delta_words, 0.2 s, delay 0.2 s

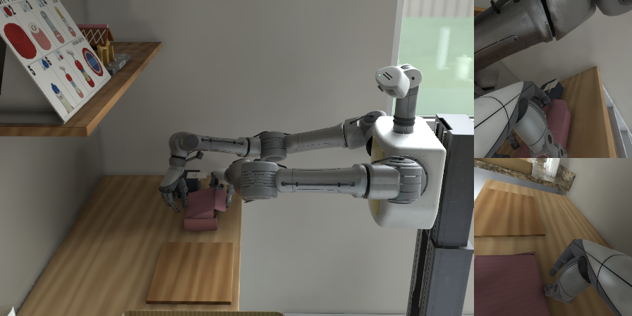R -209 885 1732, 26 96 0, -63 17 -75, 8, tips 16 33 134, 17 68 136, 7 47 80, -11 43 71. L -61 866 1794, -17 95 27, 50 32 -80, 61, tips 10 2 133, 17 -103 135, 7 -47 80, -10 -44 71. Base. Camera 1784, 0 37 93, 100 1 0

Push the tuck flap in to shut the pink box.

R right 1 down 3 tipaway 0 open 4t499496501i500500500m500500500r500500500 L left 18 up 9 near 5 tipaway 7 tipleft 4 close 1t500499500i500501500m500500500r500500500 B500500500
